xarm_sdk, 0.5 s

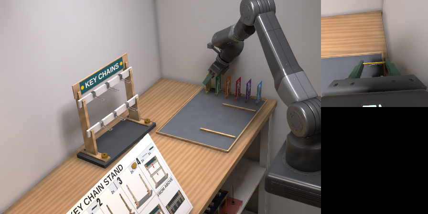R 636 -414 79, 56 0 -83, 0 -100 0, 64. Base. Camera -242 1352 1107, 47 -72 -51, -86 -51 -8
arm.set_servo_cartesian([635.8, -414.5, 79.1, -179.7, -34.1, -0.4])
arm.set_gripper_position(495)
base.move(0.0, 0.0, 0.0)

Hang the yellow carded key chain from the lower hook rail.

arm.set_servo_cartesian([637.0, -413.9, 77.1, -180.3, -34.1, 0.0])
arm.set_gripper_position(186)
